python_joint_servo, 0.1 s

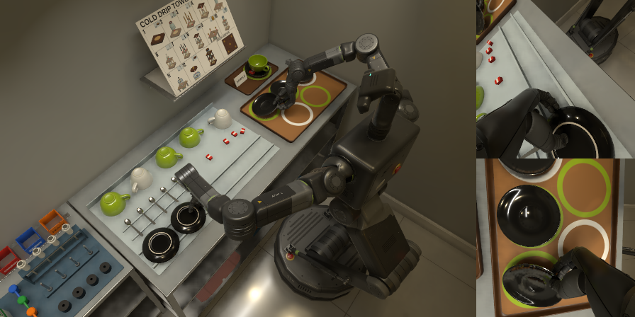R joints 112 29 -127 87 -69 53 -11, 566 -121 57, 38 63 -68, -35 -58 -74, 0, tips 14 41 124, 22 56 125, 3 54 125, -12 48 120, -28 52 109. L joints -49 103 33 88 109 -68 -79, 386 526 36, -7 46 -89, -13 88 46, 50, tips 15 -14 125, 23 -79 125, 6 -79 125, -10 -40 66, -22 -39 60. Torso joints 245. Base. Camera -205 837 1284, 43 -39 -81, -67 -74 0
right.servo_j([1.950, 0.508, -2.217, 1.516, -1.212, 0.926, -0.194])
right.gripper.move(0.000)
right.move_thumb(0.014, 0.041, 0.124)
right.move_index(0.022, 0.056, 0.125)
right.move_middle(0.003, 0.054, 0.125)
right.move_ring(-0.012, 0.048, 0.120)
right.move_little(-0.028, 0.052, 0.109)
left.servo_j([-0.849, 1.805, 0.584, 1.540, 1.899, -1.179, -1.383])
left.gripper.move(0.050)
left.move_thumb(0.015, -0.014, 0.125)
left.move_index(0.023, -0.079, 0.125)
left.move_middle(0.006, -0.079, 0.125)
left.move_ring(-0.010, -0.040, 0.066)
left.move_little(-0.022, -0.039, 0.060)
torso.move(0.245)
base.move(0.000, 0.000, 0.000)

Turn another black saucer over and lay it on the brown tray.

right.servo_j([1.915, 0.474, -2.203, 1.477, -1.237, 0.971, -0.178])
right.move_thumb(0.012, 0.065, 0.112)
right.move_index(0.020, 0.042, 0.119)
right.move_middle(0.004, 0.047, 0.122)
right.move_ring(-0.012, 0.045, 0.119)
right.move_little(-0.028, 0.053, 0.109)
left.servo_j([-0.861, 1.815, 0.572, 1.539, 1.879, -1.163, -1.372])
left.gripper.move(0.034)
left.move_thumb(0.016, -0.030, 0.123)
left.move_index(0.023, -0.072, 0.125)
left.move_middle(0.006, -0.072, 0.124)
left.move_ring(-0.010, -0.040, 0.063)
left.move_little(-0.021, -0.039, 0.057)
